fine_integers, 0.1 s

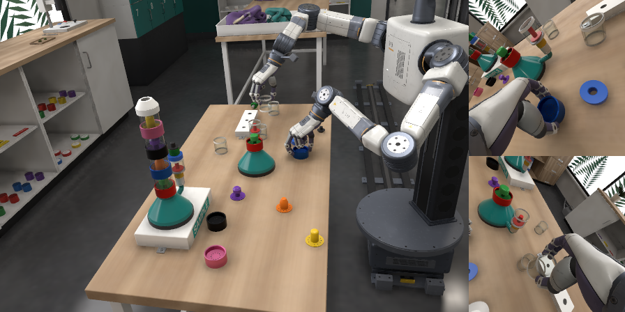R 605 -113 159, 0 0 -100, 96 29 0, 43, tips 15 17 124, 24 75 125, 7 75 125, -10 43 56, -22 42 51. L 520 92 25, 0 1 -100, -100 -3 0, 52, tips 15 -13 125, 24 -80 125, 6 -80 125, -10 -41 57, -21 -40 52. Camera 861 1354 756, -6 -87 -49, -99 13 -10
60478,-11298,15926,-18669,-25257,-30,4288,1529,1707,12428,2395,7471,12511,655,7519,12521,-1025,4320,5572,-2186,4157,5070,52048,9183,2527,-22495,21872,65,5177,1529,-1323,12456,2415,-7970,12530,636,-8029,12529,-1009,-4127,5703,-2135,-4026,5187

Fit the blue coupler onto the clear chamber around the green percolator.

62407,-6735,18230,-18736,-25224,-35,2834,1616,2926,12228,2351,6861,12422,628,6909,12365,-1040,4350,5557,-2127,4110,5153,52048,9183,2525,-22498,21875,54,3675,1602,-2515,12351,2356,-7366,12507,627,-7444,12433,-997,-4214,5615,-2109,-4065,5139
